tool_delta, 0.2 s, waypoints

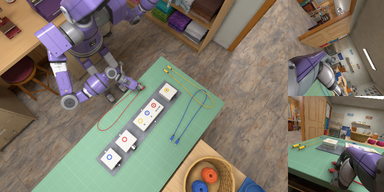R -46 1053 433, 42 89 18, 72 -21 -66, 10, tips 17 29 107, 18 65 108, 6 43 74, -10 40 66. L 186 724 769, -2 -15 -99, -99 -12 4, 96, tips 15 12 123, 21 -106 124, 4 -106 125, -13 -107 122. Base. Camera 1066, -1 95 32, 100 1 0

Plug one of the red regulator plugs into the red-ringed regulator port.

R495496508506500502499t500500500i500500500m501500500r500500501 L501500500500500500500 B500500500
